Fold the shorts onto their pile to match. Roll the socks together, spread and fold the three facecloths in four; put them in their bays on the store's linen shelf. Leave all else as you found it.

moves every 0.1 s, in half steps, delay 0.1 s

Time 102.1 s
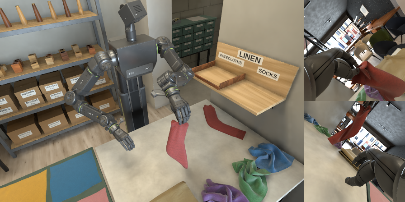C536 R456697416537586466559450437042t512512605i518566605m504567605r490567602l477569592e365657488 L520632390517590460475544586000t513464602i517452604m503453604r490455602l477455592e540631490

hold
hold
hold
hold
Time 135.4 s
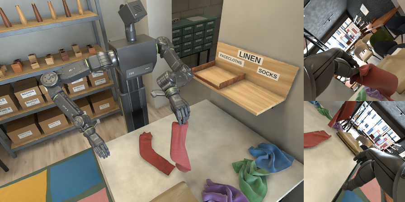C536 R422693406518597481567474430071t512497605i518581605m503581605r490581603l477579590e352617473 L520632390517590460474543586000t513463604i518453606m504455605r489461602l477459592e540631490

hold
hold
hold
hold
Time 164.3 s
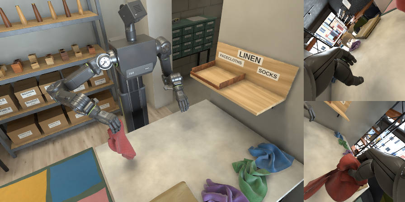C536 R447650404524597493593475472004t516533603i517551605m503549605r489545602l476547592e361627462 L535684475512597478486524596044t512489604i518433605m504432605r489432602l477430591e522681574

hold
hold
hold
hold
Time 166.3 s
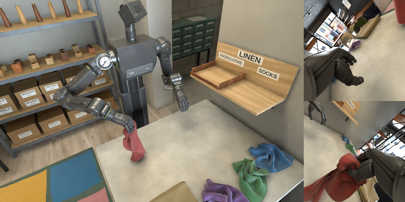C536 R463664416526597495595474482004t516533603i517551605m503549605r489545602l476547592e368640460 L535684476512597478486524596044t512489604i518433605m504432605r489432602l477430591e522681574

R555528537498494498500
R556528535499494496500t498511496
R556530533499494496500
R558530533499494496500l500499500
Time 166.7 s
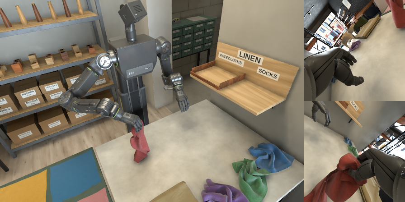C536 R471668422527596496595473485004t516533603i517551605m503549605r489545602l476547592e374646460 L535684476512597478486524596044t512489604i518433605m504432605r489432602l477430591e522681574

R559530531499496496500
R559530529499496496500
R558532525499496496500
R556534523499496496500
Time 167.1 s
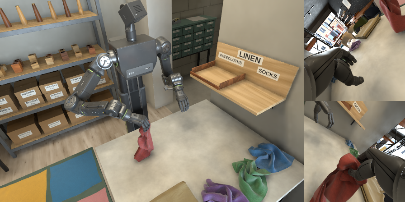C536 R480673426529596496595471488004t516533603i517551605m503549605r489545602l476546592e379651460 L535684476512597478486524596044t512489604i518433605m504432605r489432602l477430591e522681574

R555536518499496494500
R556538516499498494500
R556540514499500494500
R555542512499500494500
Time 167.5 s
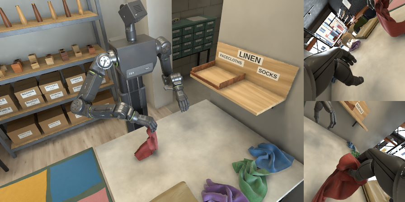C536 R490680429532595496594468490004t516533603i517551605m503549605r489545602l476546592e388659460 L535684476512597478486524596044t512489604i518433605m504432605r489432602l477430591e522681574

R553542510499500494500
R553544510499500494500
R552546507
R550546505499500496500
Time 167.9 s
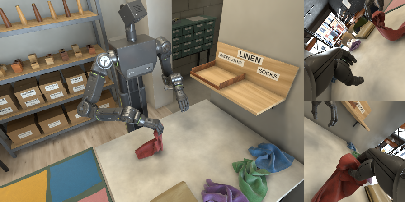C536 R498686430535594496593465490004t516533603i517551605m503549605r489545602l476546592e393663462 L535684476512597477486524596044t512489604i518433605m504432605r489432602l477430591e522681574

R542540503497500495500
R533532501
R520520502
hold
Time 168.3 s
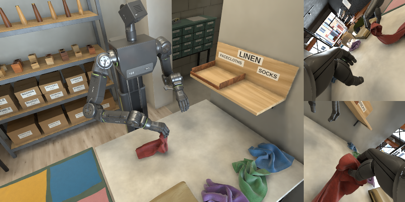C536 R506693431537593496592463490004t516533603i517551605m503549605r489545602l476546592e401667463 L535684476512597477486524596044t512489604i518433605m504432605r489432602l477430591e522681574

hold
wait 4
R498498500
hold
hold
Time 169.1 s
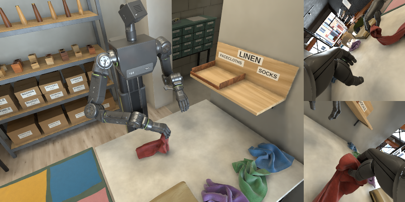C536 R506694430537593495592463490004t516533603i517551605m503549605r489545602l476546592e401667463 L535684476512597477486524596044t512489604i518433605m504432605r489432602l477430591e522681574

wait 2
R508504502500498498500
R516510503501496496500
R528520504501494494500
R534526503499494494500
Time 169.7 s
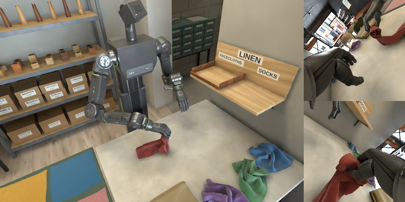C536 R507695430538592496592462491004t516533603i517551605m503549605r489545602l476546592e402667463 L535684476512597477486524596044t512489604i518433605m504432605r489432602l477430591e522681574

R538532504499494494500
R538534504499494494500
R538536506499492494500
R538536506499492494500
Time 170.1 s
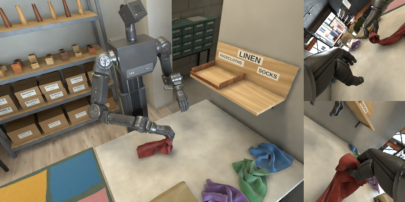C536 R514700431541591498591458494004t516533603i517551605m503549605r489545602l476546592e409669463 L535684476512597477486524596044t512489604i518433605m504432605r489432602l477430591e522681574

R536536506499494494500
R533538507499494494500
R531540507500496492500
R529542506500496492500
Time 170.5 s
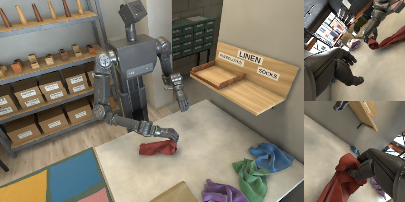C536 R520706432545589499589455498004t516533603i517551605m503549605r489545602l476546592e415670464 L535684476512597477486524596044t512489604i518433605m504432605r489432602l477430591e522681574

R529542506500496492500
R527542508500496492500
R521536507499496494500
R515528505
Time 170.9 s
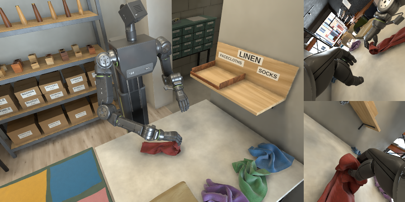C536 R525713432549587501587451500004t516533603i517551605m503549605r489545602l476546592e421672467 L535684476512597477486524596044t512489604i518433605m504432605r489432602l477430591e522681574

R509518504
R503508503498500498500
hold
hold
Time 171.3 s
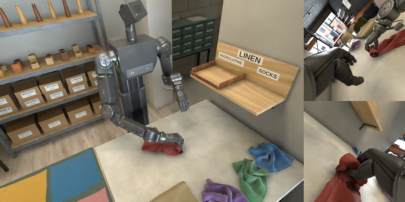C536 R527716433550586501586450501004t516533603i517551605m503549605r489545602l476546592e423673468 L535684476512597477486524596044t512489604i518433605m504432605r489432602l477430591e522681574

hold
hold
R498502502501500496500
R494504501500498492500
R492510500501498488500
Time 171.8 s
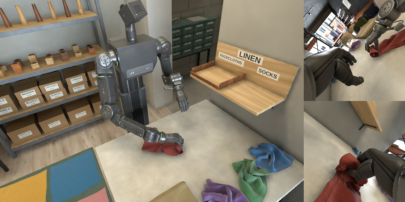C536 R526716433551586501586449501004t516533603i517551605m503549605r489545602l476546592e424673469 L535684476512597477486524596044t512489604i518433605m504432605r489432602l477430591e522681574

R489512502500496484500
R487514501500496482500
R487514501500496482500
R487510501500498484500
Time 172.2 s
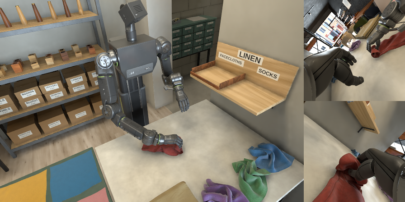C536 R525718433558581502581442502004t516533603i517551605m503549605r489545602l476546592e425675472 L535684476512597477486524596044t512489604i518433605m504432605r489432602l477430591e522681574

R491508502501498486500
hold
R498502502
hold
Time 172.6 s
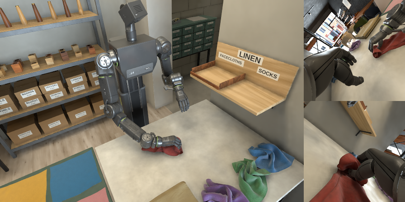C536 R524720433564577503577436503004t516533603i517551605m503549605r489545602l476546592e427676474 L535684476512597477486524596044t512489604i518433605m504432605r489432602l477430591e522681574

hold
hold
R493498503499500504500
R489498504498500508500t498506498i500493498m500498499r500501500l500502500
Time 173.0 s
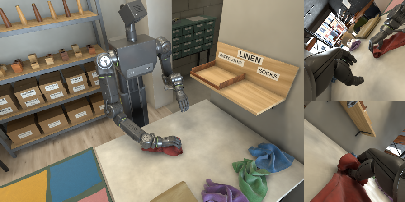C536 R524720433564577503577436503004t516533603i517551605m503549605r489545602l476546592e426676474 L535684476512597477486524596044t512489604i518433605m504432605r489432602l477430591e522681574

R487498505497500512500t497496500i500500499m500503500r500507500l500505500
R487496505497500512500t497493501i501501499l500507500
R485496503499500514500t497488501i501507500m500508500r501508500l501509500
R485496503499500516500t498493501i500504500m500504500l500506500
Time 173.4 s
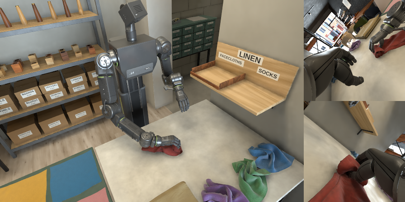C536 R522720433559580502580441504011t514528604i518552605m503552605r489551602l476551592e423676473 L535684476512597477486524596044t512489604i518433605m504432605r489432602l477430591e522681574

R485494501498500518500t499492500i500507500m500507500r500507500l500508500
R487492501500500518500t500497500i500502500m500502500r500504500l500505500
R487492501500500518500t500495500i500504500m500505500r500506500l500506500
R489492502500500518500t500497500m500502500r500503500
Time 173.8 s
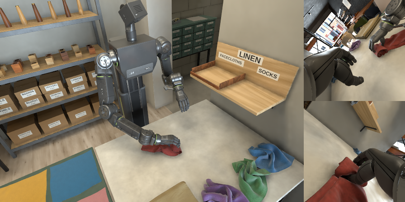C536 R520719434551586502586449504025t513521604i518558605m503558605r490558602l477560592e419674470 L535684476512597477486524596044t512489604i518433605m504432605r489432602l477430591e522681574

R489492502500500518500t500496500i500504500m500504500r500504500l500504500
R490492500499500516500e486480470
R492494500499500512500
hold
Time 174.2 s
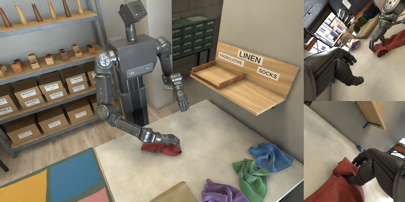C536 R518718433542591501591458504033t512517604i518562605m503562605r490563602l477564592e416671465 L535684476512597477486524596044t512489604i518433605m504432605r489432602l477430591e522681574

hold
hold
hold
R493496503499498506500t500498500i500502500m500502500r500502500l500502500
R487494501500498510500t500497500i500503500m500503500r500503500l500503500
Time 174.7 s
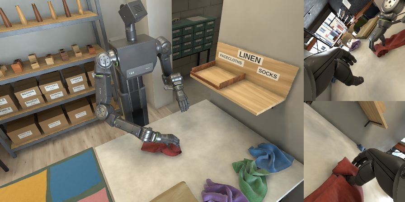C536 R517718433541591501591459504033t512516604i518563605m503562605r490563602l477564592e416670465 L535684476512597477486524596044t512489604i518433605m504432605r489432602l477430591e522681574

R482490500499498516500t500497500m500503500r500503500l500503500
R480490500500500516500t500497500i500502500m500502500r500503500l500503500
R480490500500500518500t500497500i500502500m500503500r500503500l500503500
R479492502500500518500t500497500i500502500
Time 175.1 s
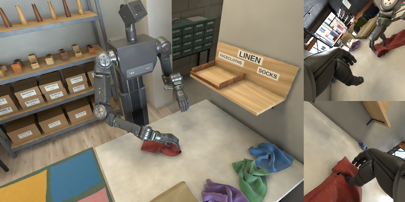C536 R515717433534594501594466505039t512514604i518565605m503566605r490566602l476568592e414669462 L535684476512597477486524596044t512489604i518433605m504432605r489432602l477430591e522681574

R481492502500500518500t500497500i500503500m500503500r500503500l500503500
R481494502500500516500r500502500
R479494502499500514500t500497500i500503500m500502500r500502500l501502500
R478496499499500512500m500502500r500502500
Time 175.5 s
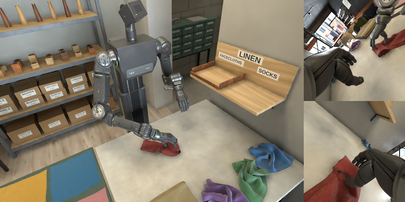C536 R511716433524597501597476505046t512510604i518569605m503569605r490570602l476572592e412666460 L535684476512597477486524596044t512489604i518433605m504432605r489432602l477430591e522681574

R477494501500500510500t500498500i500502500m500502500l500501500
R480496500500500510500t500498500i500502500m500502500r500502500l500502500
R479496502500500508500
R479496502498500508500t501498500i500502500m500502500r500502500l500501500
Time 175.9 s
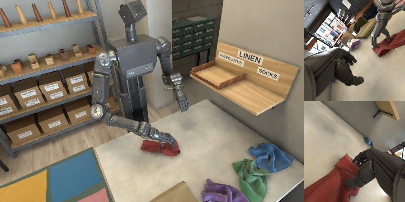C536 R508716433519598501598481504050t512508604i518571605m503571605r489571602l477573592e410665459 L535684476512597477486524596044t512489604i518433605m504432605r489432602l477430591e522681574

R477496501498500508500
R477496501500500508500t500498500i500502500m500502500r500502500l500501500
R477498501500500508500
R480498500500500508500
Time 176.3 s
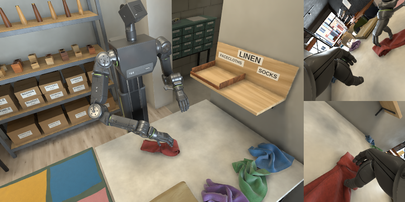C536 R504716433513599501599487504055t513506604i518573605m503573605r489574602l477575592e408664458 L535684476512597477486524596044t512489604i518433605m504432605r489432602l477430591e522681574

R485498501
hold
hold
hold
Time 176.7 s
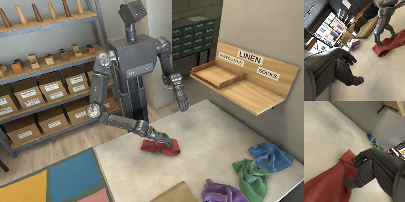C536 R502715433511599501599489505056t512505604i518574605m503574605r489574602l477575592e407664458 L535684476512597477486524596044t512489604i518433605m504432605r489432602l477430591e522681574

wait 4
R507492497499498506500
R517484496499498512500
R530476492497496522500
R541474491498496528500
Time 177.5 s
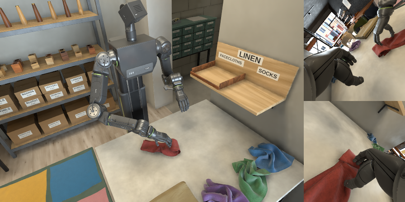C536 R503714432507600501600493505056t512505604i518574605m503574605r489574602l477575592e410663456 L535684476512597477486524596044t512489604i518433605m504432605r489432602l477430591e522681574

R551478493497496532500
R558486496497496532500
R567494502497498534500
R574500506497498534500
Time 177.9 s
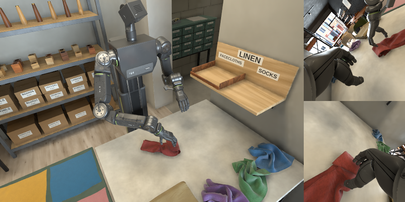C536 R510712431490599499599510508056t512505604i518574605m503574605r489574602l477575592e425659452 L535684476512597477486524596044t512489604i518433605m504432605r489432602l477430591e522681574

R568504507497500532500
R556510508497500530500e605464498
R533524507497500524500e576468498
R518538504497500516500
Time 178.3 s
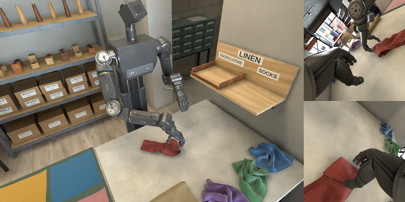C536 R520712432474596498596526508056t512505604i518574605m503574605r489574602l477575592e439656452 L535684476512597477486524596044t512489604i518433605m504432605r489432602l477430591e522681574

R504544501498500510500
R500540500
R498528502
hold
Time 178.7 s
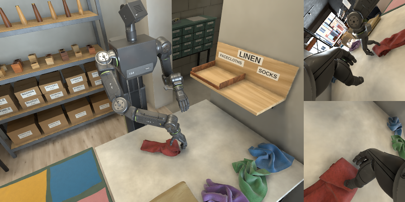C536 R522719432466594497594534507056t512505604i518574605m503574605r489574602l477575592e446654453 L535684476512597477486524596044t512489604i518433605m504432605r489432602l477430591e522681574

hold
hold
hold
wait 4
R498500502500500502500t500503500i500498500r500497500l500497500
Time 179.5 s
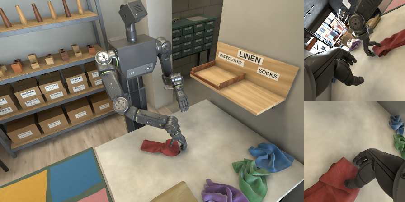C536 R522721432466594497594534507056t512505604i518574605m503574605r489574602l477575592e447654454 L535684476512597477486524596044t512489604i518433605m504432605r489432602l477430591e522681574

R496500501i500496500m500497500l500498500
R494500501499500504500t500505500i500498500m500499500r500494500l500495500
R492500500t500509500i500496500m500497500r500495500l500497499
R492498500t500502500m500496500r500498500l499501499
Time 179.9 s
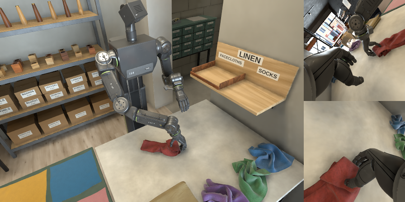C536 R521721432464593497593536507048t512510604i518571605m503572605r489569602l478568594e447654454 L535684476512597477486524596044t512489604i518433605m504432605r489432602l477430591e522681574

R492498500500500502500t500504500i500497500m500498500r500496500l499499498
R492498500501500504500t501508499i500495500m500497500r500496500l499498499
R490500500t501512499i500493500m500497500r500496500l500497499
R490500500t501511499i500493500m500496500r500496500l500497500
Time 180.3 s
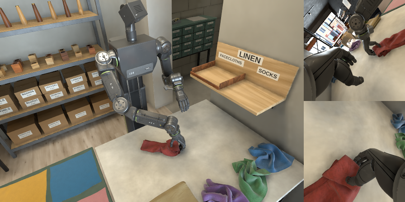C536 R520721432463593497593537507038t513516604i518566605m503569605r490565602l477566592e447654453 L535684476512597477486524596044t512489604i518433605m504432605r489432602l477430591e522681574

R489500502t500509498i500493499m500495499r500496500l500496500
R489500502t500507498i500494499m500494499r500495500l500495500
R487498501t500506499i500495499r500495500l500495500
R490498500i500496500m500496500r500496500l500496500
